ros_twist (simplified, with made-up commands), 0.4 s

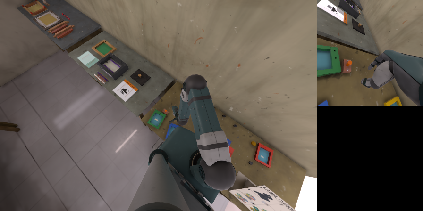R 305 308 938, 8 6 -100, 62 78 9, 20, tips 15 22 124, 15 71 125, 6 43 74. Base. Camera -18 211 1892, 27 24 -93, 66 -75 0

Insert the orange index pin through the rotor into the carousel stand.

twist: {linear: {x: -0.037, y: 0.144, z: -0.090}, angular: {x: -0.12, y: 0.15, z: 0.22}}
gripper: {position: 0.020}
thumb: {thumb_x: 0.000, thumb_y: 0.000, thumb_z: 0.000}
index: {index_x: 0.000, index_y: 0.000, index_z: 0.000}
middle: {middle_x: 0.000, middle_y: 0.000, middle_z: 0.000}
cmd_vel: {linear: {x: 0.000, y: 0.000}, angular: {z: 0.000}}
